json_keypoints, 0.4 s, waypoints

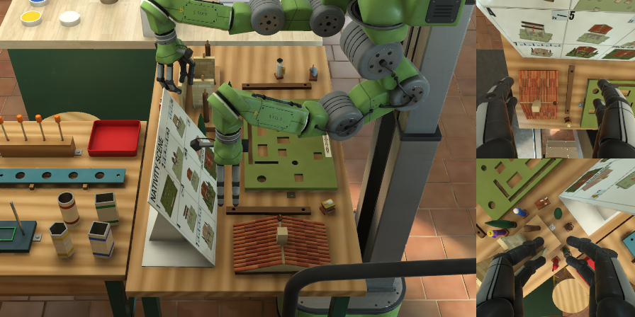R 556 -99 195, -19 13 -97, 62 79 -2, 34, tips 18 -25 146, 18 25 146, -18 25 146, -18 -25 146. L 408 298 208, 0 0 -100, 0 -100 0, 126, tips 18 74 147, 18 -74 147, -18 -74 147, -18 74 147. Base. Camera 392 1378 1383, -1 -70 -71, -100 0 1
{"right": {"points": [579.7, -115.2, 311.4, 539.6, -120.6, 195.2, 572.9, -78.0, 194.3], "thumb": [18.4, -25.1, 146.4], "index": [18.4, 24.9, 146.4], "middle": [-18.4, 24.9, 146.4], "ring": [-18.4, -24.9, 146.4]}, "left": {"points": [407.5, 298.3, 328.3, 407.6, 225.4, 208.2, 407.7, 371.5, 208.3], "thumb": [18.4, 74.0, 146.6], "index": [18.4, -74.1, 146.5], "middle": [-18.4, -74.1, 146.5], "ring": [-18.4, 74.1, 146.5]}, "base": [0.0, 0.0, 0.000]}

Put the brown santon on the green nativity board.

{"right": {"points": [598.2, -99.7, 254.3, 553.9, -88.0, 140.2, 596.6, -55.3, 139.6], "thumb": [18.4, -25.2, 146.4], "index": [18.4, 24.8, 146.3], "middle": [-18.4, 24.8, 146.3], "ring": [-18.4, -24.8, 146.3]}, "left": {"points": [408.2, 298.5, 327.9, 408.0, 225.4, 208.0, 408.0, 371.5, 207.9]}}
